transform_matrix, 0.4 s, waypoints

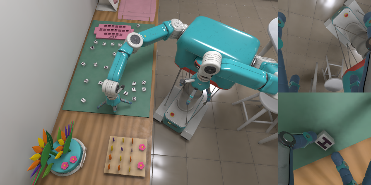R 629 -322 41, 1 0 -100, 71 70 0, 35, tips 0 -24 123, 96 0 109, 0 24 123, -96 0 109. L 417 34 271, 0 0 -100, 0 -100 0, 126, tips 0 73 123, 73 0 123, 0 -73 123, -73 0 123. Base. Camera 929 49 983, -42 -28 -86, -58 82 2
right matrix: -0.701 0.713 0.005 0.629 0.713 0.701 -0.004 -0.322 -0.007 0.001 -1.000 0.041; gripper: 0.035; thumb: 0.000 -0.024 0.123; index: 0.096 0.000 0.109; middle: 0.000 0.024 0.123; ring: -0.096 0.000 0.109
left matrix: 1.000 0.001 -0.002 0.417 0.001 -1.000 0.000 0.034 -0.002 0.000 -1.000 0.271; gripper: 0.126; thumb: 0.000 0.073 0.123; index: 0.073 0.000 0.123; middle: 0.000 -0.073 0.123; ring: -0.073 0.000 0.123
base: 0.000 0.000 0.000

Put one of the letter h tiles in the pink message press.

right matrix: -0.701 0.713 0.006 0.630 0.713 0.701 -0.004 -0.321 -0.007 0.002 -1.000 0.024; gripper: 0.019; thumb: 0.000 -0.016 0.123; middle: 0.000 0.017 0.123; ring: -0.097 0.000 0.108
left matrix: 1.000 0.001 -0.003 0.417 0.001 -1.000 0.000 0.034 -0.003 0.000 -1.000 0.271
